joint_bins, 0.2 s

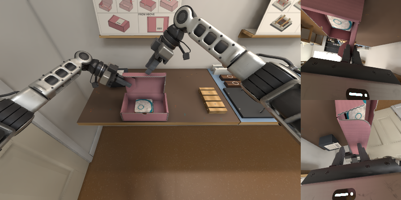R joints 77 16 -59 66 92 -84 -44, 547 7 221, -1 57 -82, -100 -1 0, 39. L joints 59 32 -53 64 110 -74 -73, 554 104 132, 1 -82 -57, 100 0 1, 8. Torso joints 468. Base. Head 0 47. Camera 119 0 480, 68 0 -73, 0 -100 0

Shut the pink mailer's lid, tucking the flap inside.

130 114 129 93 141 111 121 91 126 131 129 131 129 127 128 60 128 128 128 128 128 128
